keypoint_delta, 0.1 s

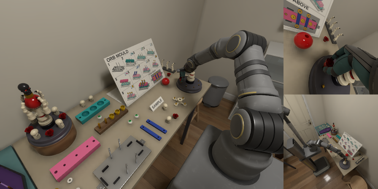R 271 540 814, 0 100 0, -3 0 100, 8, tips 13 25 104, 13 52 105, 6 38 53. Base. Camera 1400, 0 64 77, 100 0 0

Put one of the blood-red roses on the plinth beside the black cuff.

R502504499503501511504500495t501509498i501492497m500500500 B500500500
